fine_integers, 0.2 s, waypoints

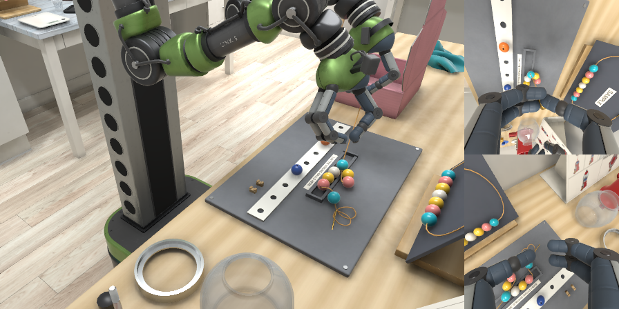R 649 -196 176, 38 -40 -83, -55 -82 14, 16, tips 0 -17 129, 12 16 131, -12 16 131. L 605 11 164, 23 -30 -93, 97 10 21, 0, tips 0 7 129, 12 -3 128, -12 -9 131. Base. Camera 805 -717 523, -49 65 -59, 80 60 0
64857,-19605,17561,26520,-7509,7117,1586,0,-1659,12904,1151,1624,13081,-1151,1650,13086,60469,1129,16356,18881,20167,-863,0,0,715,12897,1151,-253,12790,-1151,-870,13124,0,0,0

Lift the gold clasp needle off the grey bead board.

64876,-19544,15506,26755,-10038,5521,1592,0,-1683,12916,1152,1546,13005,-1152,1573,13010,60470,1125,16358,18882,20168,-864,0,0,305,12666,1152,-172,12717,-1151,295,12243,-5,-9,-2
